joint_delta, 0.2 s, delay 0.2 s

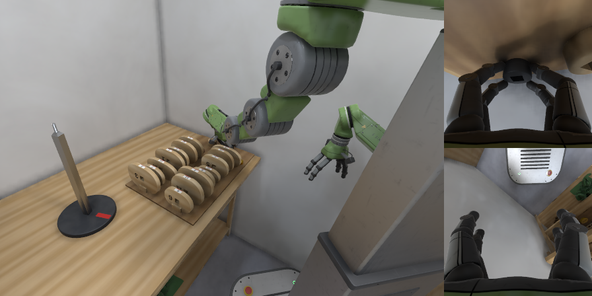R joints -17 -62 62 108 128 137 55, 260 -141 131, 0 0 -100, 0 100 0, 126, tips 18 -74 147, 18 74 147, -18 74 147, -18 -74 147. L joints 9 31 9 43 56 -87 -141, 661 167 34, 26 -46 -85, 87 50 0, 39, tips 19 26 146, 18 -29 146, -18 -26 146, -18 24 146. Torso joints 745. Base. Camera -305 439 637, 82 -20 -53, -19 -98 8

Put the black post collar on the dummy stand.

R500500501500500500500500 L500492509509503489509483t500476491i500534487m500530489r500472489
